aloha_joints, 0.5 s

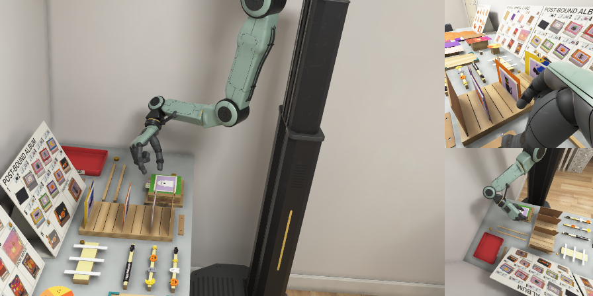R joints 37 2 78 50 -103 -63, 392 -21 128, -34 51 -79, 77 64 8, 31, tips 20 22 149, 20 92 150, 8 52 89, -13 48 80. Torso joints 822. Base. Camera 326 1595 1071, -10 -88 -46, -99 5 12
[0.640, 0.038, 1.361, 0.875, -1.790, -1.107, 0.27, 0.020, 0.022, 0.149, 0.020, 0.092, 0.150, 0.008, 0.052, 0.089, -0.013, 0.048, 0.080, 0.822, 0.000, 0.000, 0.000]

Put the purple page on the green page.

[0.718, -0.027, 1.322, 1.008, -1.718, -0.923, 0.04, 0.020, 0.040, 0.149, 0.021, 0.074, 0.150, 0.008, 0.052, 0.089, -0.013, 0.048, 0.080, 0.822, 0.000, 0.000, 0.000]
